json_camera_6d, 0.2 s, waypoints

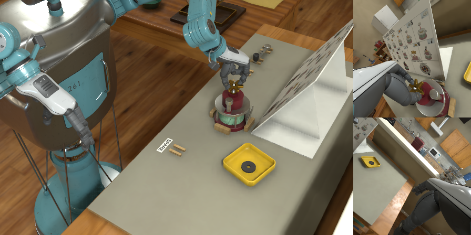R -228 28 902, 3 73 68, 83 36 -42, 96, tips 15 -12 123, 21 106 124, 4 106 125. L 166 -97 1252, 3 73 68, -92 29 -27, 13, tips 15 -27 124, 15 -65 125, 7 -45 63. Base. Camera 944, -3 -73 -68
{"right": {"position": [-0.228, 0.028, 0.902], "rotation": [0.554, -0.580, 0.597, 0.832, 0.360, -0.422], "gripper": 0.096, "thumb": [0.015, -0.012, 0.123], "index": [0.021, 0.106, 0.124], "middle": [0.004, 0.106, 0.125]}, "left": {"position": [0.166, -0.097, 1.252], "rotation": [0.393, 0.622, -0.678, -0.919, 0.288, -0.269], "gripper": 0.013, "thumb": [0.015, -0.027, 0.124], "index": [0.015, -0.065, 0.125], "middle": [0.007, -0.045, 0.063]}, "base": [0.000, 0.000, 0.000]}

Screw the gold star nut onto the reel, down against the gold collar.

{"right": {"position": [-0.228, 0.028, 0.902], "rotation": [0.554, -0.580, 0.597, 0.832, 0.360, -0.422], "gripper": 0.096, "thumb": [0.015, -0.012, 0.123], "index": [0.021, 0.106, 0.124], "middle": [0.004, 0.106, 0.125]}, "left": {"position": [0.167, -0.094, 1.256], "rotation": [0.393, 0.621, -0.678, -0.919, 0.288, -0.269], "gripper": 0.000, "thumb": [0.015, -0.039, 0.121], "index": [0.017, -0.054, 0.122], "middle": [0.006, -0.045, 0.063]}, "base": [0.000, 0.000, 0.000]}
